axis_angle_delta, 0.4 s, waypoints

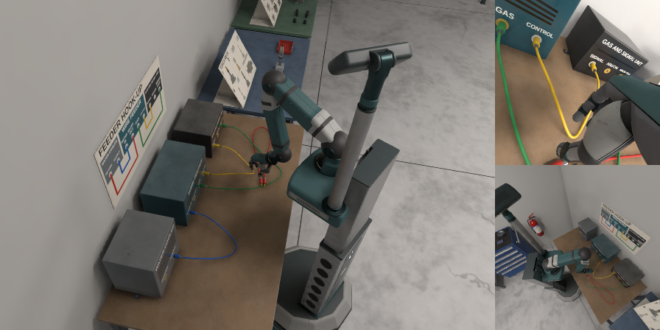R 413 22 948, 7 8 -99, 99 -10 6, 22, tips 14 21 124, 15 72 125, 7 44 74. Base. Camera -339 1058 2438, 41 -52 -75, -76 -64 4

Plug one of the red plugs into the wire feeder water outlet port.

position: -2.4 -3.2 -2.3; rotation: -0.70 -0.01 0.72 26.6; gripper: 2.1; thumb: 0.0 -0.1 0.0; index: 0.0 0.0 0.0
